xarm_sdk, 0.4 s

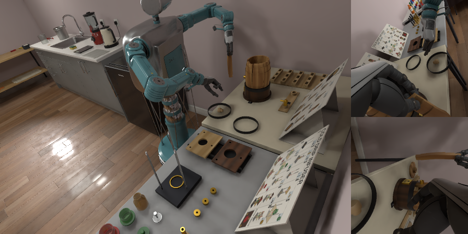R 424 -29 904, 68 -1 -73, 1 100 0, 31, tips 15 15 124, 15 78 125, 6 44 74. L 390 245 1025, 0 0 -100, -53 85 0, 2, tips 15 -37 124, 24 -54 125, 6 -55 125. Base. Camera 899 -987 1575, -54 60 -60, 82 53 -21
right.set_servo_cartesian([424.3, -28.8, 904.2, 179.9, 42.9, 179.3])
right.set_gripper_position(272)
right.move_thumb(15.4, 15.2, 124.2)
right.move_index(14.8, 78.3, 125.4)
right.move_middle(6.1, 43.6, 74.2)
left.set_servo_cartesian([389.8, 244.8, 1025.4, 179.9, 0.2, -147.9])
left.set_gripper_position(22)
left.move_thumb(15.4, -36.9, 123.9)
left.move_index(23.7, -54.0, 124.6)
left.move_middle(6.3, -54.8, 124.7)
base.move(0.0, 0.0, 0.0)

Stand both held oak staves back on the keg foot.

right.set_servo_cartesian([419.0, -37.1, 833.0, 179.7, 44.7, 180.7])
right.set_gripper_position(274)
right.move_thumb(15.4, 14.6, 124.3)
right.move_index(15.1, 79.1, 125.1)
right.move_middle(6.1, 43.5, 73.5)
left.set_servo_cartesian([389.6, 244.8, 1025.6, 179.9, 0.2, -147.9])
left.set_gripper_position(0)
left.move_thumb(23.5, -85.3, 91.7)
left.move_index(15.9, -24.3, 104.9)
left.move_middle(3.9, -28.8, 105.9)
base.move(-0.1, 0.2, 0.0)
